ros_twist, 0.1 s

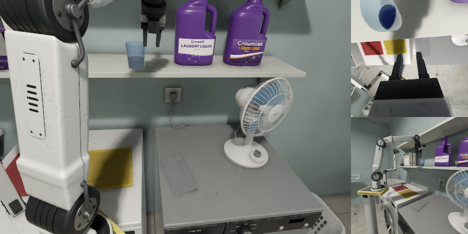R 533 180 512, 21 29 -93, 74 -68 -4, 29. Camera 40 -282 643, 70 50 -52, 60 -80 5

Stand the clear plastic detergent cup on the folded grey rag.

twist: {linear: {x: 0.055, y: 0.127, z: 0.017}, angular: {x: 0.19, y: -0.16, z: -0.16}}
gripper: {position: 0.029}
